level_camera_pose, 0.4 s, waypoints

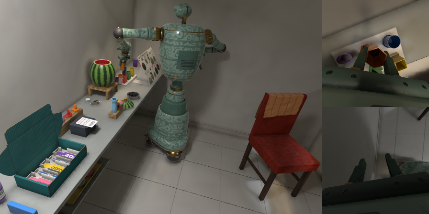R 521 783 2313, 52 86 2, 1 1 -100, 48. L -313 748 2077, -21 95 23, 75 0 66, 37. Base. Camera 888, 5 50 87, 100 -10 0
R630696828552586502501501400048 L422687769479595523575500566037 B500500500

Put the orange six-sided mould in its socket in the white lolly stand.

L419694763478595522571501570027
